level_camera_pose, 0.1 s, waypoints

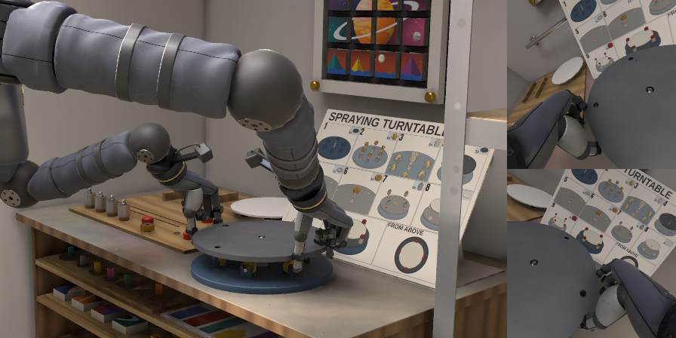R 107 408 1364, -11 98 18, 69 -6 72, 50, tips 10 3 125, 12 92 125, 6 44 68, -10 41 60, -21 40 55. L -84 407 1509, 15 99 -2, -53 6 -85, 34, tips 12 -14 124, 13 -82 125, 6 -43 72, -10 -40 65, -21 -39 59. Base. Camera 461, 0 18 98, 100 -1 0
R527602591489598518569494572050t500500500i500500500m500500500r500500500l500500500 L479602627515599498447506415034t500500500i500500500m500500500r500500500l500500500 B500500500

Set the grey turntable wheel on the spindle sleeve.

R525604592488598518568495573047t505501500i503497500m500500502r500500501l500500501 L480604627514599497446505416033t504500501i502502500m500500499
